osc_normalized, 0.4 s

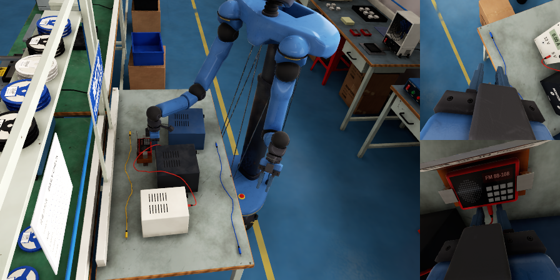R 607 -120 55, 0 0 -100, -49 -87 0, 30. L 430 501 216, 54 28 -80, 46 -89 -1, 30. Base. Camera 1259 1017 1352, -49 -53 -69, -79 61 9

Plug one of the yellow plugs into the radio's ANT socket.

[-0.041, 0.023, 0.209, 0.000, 0.000, 0.000, 0.37, 0.000, 0.000, 0.000, 0.000, 0.000, 0.000, 0.37, 0.000, 0.000, 0.000]
